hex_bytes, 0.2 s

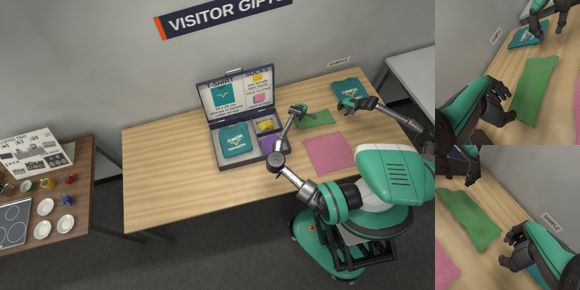R 565 1379 903, -5 100 2, -49 -4 87, 31, tips 15 24 124, 21 69 125, 4 70 125, -12 70 122, -28 72 109. L 319 1380 893, 4 100 1, -48 3 -88, 31, tips 15 -24 124, 21 -70 126, 4 -70 125, -13 -70 122, -28 -72 109. Base. Camera 2270, -14 87 47, 99 16 0

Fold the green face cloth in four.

81E86B8277FB819865AE68008008008008008008008008008008008008008008007E580081D813827708AC6800800800800800800800800800800800800800800800800800800
